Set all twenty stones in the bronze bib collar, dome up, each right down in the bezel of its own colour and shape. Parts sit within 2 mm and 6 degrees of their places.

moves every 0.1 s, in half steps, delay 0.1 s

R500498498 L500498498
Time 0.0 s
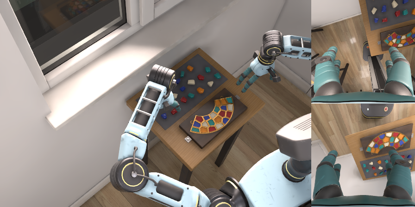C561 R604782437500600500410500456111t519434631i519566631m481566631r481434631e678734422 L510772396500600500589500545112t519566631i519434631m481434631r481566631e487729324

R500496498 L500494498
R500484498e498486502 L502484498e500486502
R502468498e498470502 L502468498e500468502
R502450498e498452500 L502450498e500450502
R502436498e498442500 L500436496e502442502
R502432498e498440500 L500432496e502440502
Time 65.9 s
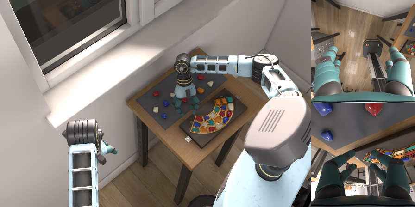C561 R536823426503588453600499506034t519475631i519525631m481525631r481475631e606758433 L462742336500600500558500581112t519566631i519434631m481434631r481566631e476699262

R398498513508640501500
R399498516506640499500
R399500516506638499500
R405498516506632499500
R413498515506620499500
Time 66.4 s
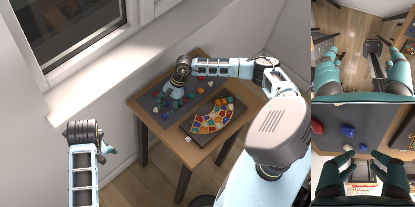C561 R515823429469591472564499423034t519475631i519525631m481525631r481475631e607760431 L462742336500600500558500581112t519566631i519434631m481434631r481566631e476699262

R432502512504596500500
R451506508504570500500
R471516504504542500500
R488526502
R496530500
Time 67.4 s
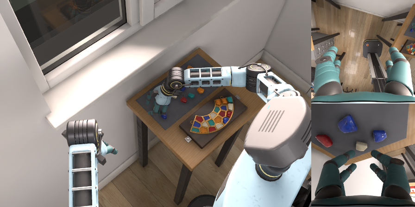C561 R504829432460591492520500402034t519475631i519525631m481525631r481475631e602765428 L462742336500600500558500581112t519566631i519434631m481434631r481566631e476699262

hold
hold
R502510500
R502520500
R502524500
R500520500
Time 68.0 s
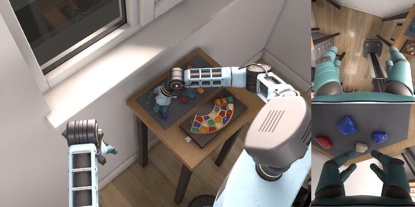C561 R504831432460591492520500402034t519475631i519525631m481525631r481475631e601766427 L462742336500600500558500581112t519566631i519434631m481434631r481566631e476699262

hold
R502506498
hold
Rt500501500i500499500m500499500r500501500
Rt500504499i500496499m500495499r500505499
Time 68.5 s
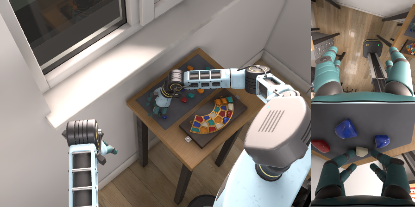C561 R504834432460591492520500402034t519475631i519525631m481525631r481475631e601766427 L462742336500600500558500581112t519566631i519434631m481434631r481566631e476699262

hold
Ri500496499r500505499
Rt500502500i500497500m500497500
Rt500503501i500497501m500498501r500503501
Rm500497501
Rt500501500i500499500m500499500r500501500
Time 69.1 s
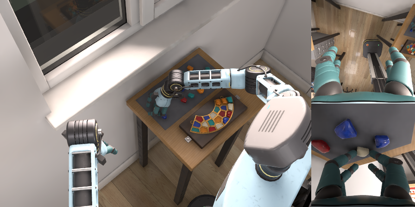C561 R504834432460591492520500402025t519479631i519521631m481519631r481481631e601766427 L462742336500600500558500581112t519566631i519434631m481434631r481566631e476699262

Ri500497499m500498499r500502499
R500496498t500504499i500494499m500496499r500505499
R500490498i500494499
R502476500500502500500
R506460499
R518450498500506500500
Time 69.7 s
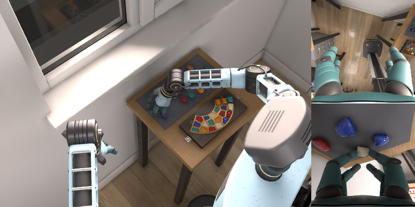C561 R504832432460591492520500402024t519480631i519520631m481515630r481486630e601766427 L461742336500600500558500581112t519566631i519434631m481434631r481566631e476699262

R535446496500512500500
R561458494500520500500
R584470490500528500500
R602484489498534500500
R610492488498536500500
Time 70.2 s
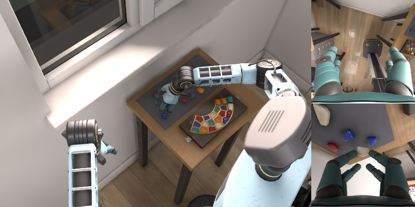C561 R516823431459591498506501400024t519480631i519520631m481515630r481487630e614761430 L462742336500600500558500581112t519566631i519434631m481434631r481566631e476699262

R616498488498538500500
R617500486500540500500
R617502486500540498500
R617500486500540498500
R617500486498538500500
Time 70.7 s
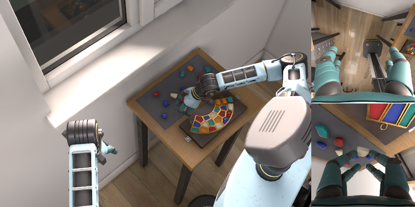C561 R538823429460591509479501402024t519480631i519520631m481515630r481487630e633749431 L462742336500600500558500581112t519566631i519434631m481434631r481566631e476699262

R617500486498538500500
R615500486498538500500
R609500485500536500500
R592500487500530500500
R572504489500524500500
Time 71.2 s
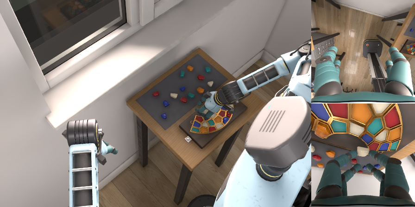C561 R560823427463591519455500411024t519480631i519520631m481515630r481487630e642730431 L462742336500600500558500581112t519566631i519434631m481434631r481566631e476699262

R545510492
R525516495498508498500
R512516498
R504516499
hold
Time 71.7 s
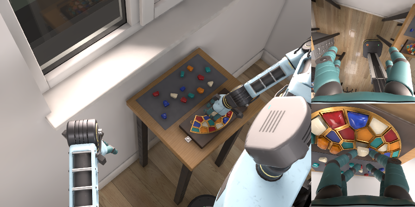C561 R566826427465591520450500414024t519480631i519520631m481515630r481487630e643727431 L462742336500600500558500581112t519566631i519434631m481434631r481566631e476699262

R502506498
hold
hold
R500500498
hold
hold
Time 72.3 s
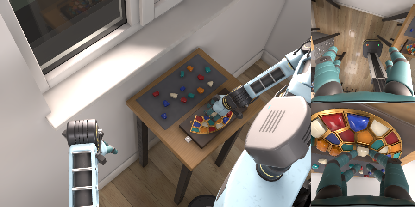C561 R566827427465591520450500414024t519480631i519520631m481515630r481487630e643728431 L462742336500600500558500581112t519566631i519434631m481434631r481566631e476699262

hold
R500500502500504500500
R500502504500508500500
R500506504
R502510502t500502499i500496499
R502510500t500501500i500499500
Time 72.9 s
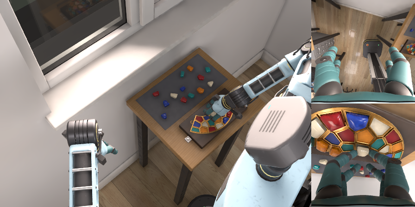C561 R566827427466591521447500415024t519480631i519520631m481515630r481487630e643729431 L462742336500600500558500581112t519566631i519434631m481434631r481566631e476699262

R502508498t500499500i500501500m500501500r500499500
Rt500497500i500504500m500504500r500496500
R500502498t500497500
R502492498
R504482500i500504501
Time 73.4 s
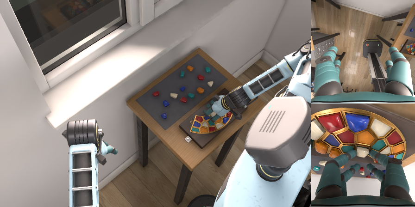C561 R566828427466591522447500415027t519477631i519521631m481517630r481484630e643731431 L462742336500600500558500581112t519566631i519434631m481434631r481566631e476699262

R507476507i500504501
R512476516i500501500m500503500r500496500
R519482523t500501500i500499500m500503501r500495501
R523490527m500504501r500495501
R519502523
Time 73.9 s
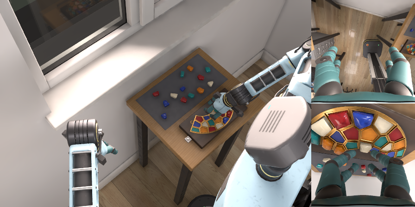C561 R568825430466591522447500415031t519477631i519524631m481520630r481480630e643723431 L462742336500600500558500581112t519566631i519434631m481434631r481566631e476699262

R514508516
R507508507
R506506503502502500500r500499500
hold
Ri500499500
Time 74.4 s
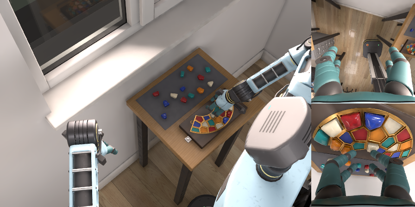C561 R570825432466591521446500416030t519477631i519524631m481522631r481478631e643722431 L462742336500600500558500581112t519566631i519434631m481434631r481566631e476699262

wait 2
R502500500
R500498502i500499500
R495492505
R484486514502498500500t500501500i500499500
R459484535t500504499i500496499m500496499r500505499
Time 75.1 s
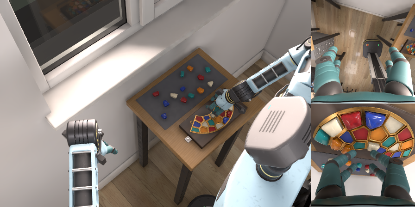C561 R569825433466591522446500416029t519477631i519523631m481522631r481477631e643722431 L462742336500600500558500581112t519566631i519434631m481434631r481566631e476699262

R432486558500496500500i500496499
R405490581500496500500t500502500i500497500m500498500r500503500
R392494591500494500500t500499501i500500501m500501501r500499501
R401500584500494502500r500498501
R421506567
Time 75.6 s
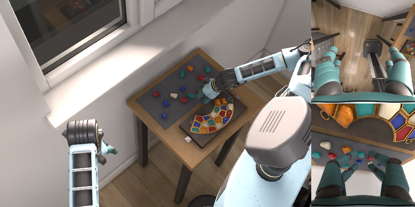C561 R553823448465591521449500414024t519480631i519521631m481521631r481480631e640738431 L462742336500600500558500581112t519566631i519434631m481434631r481566631e476699262

R449516540
R473524519502498500500
R489530507
R498528502
R500520500
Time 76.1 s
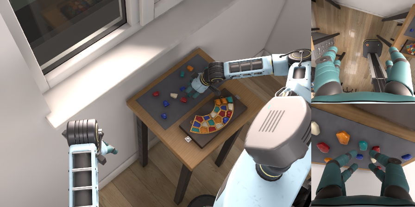C561 R546828454465591520450500413025t519479632i519521631m481521631r481479631e635748430 L462742336500600500558500581112t519566631i519434631m481434631r481566631e476699262

hold
hold
R502502498
hold
hold
